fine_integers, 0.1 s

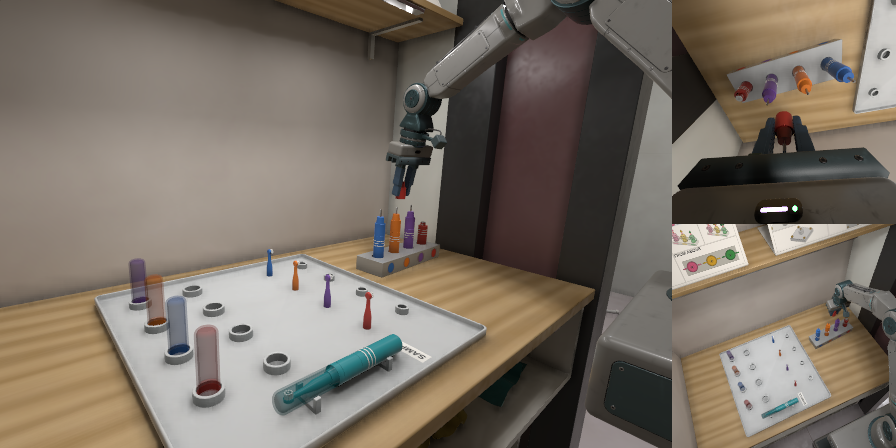R 676 -99 187, 21 -2 -98, 11 99 0, 24. Base. Camera 102 627 284, 73 -65 -21, -66 -75 3
67581,-9944,18660,1646,29252,-159,2428,0,0,0

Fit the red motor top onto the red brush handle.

66686,-15130,19349,2411,29203,-241,0,2,0,-2
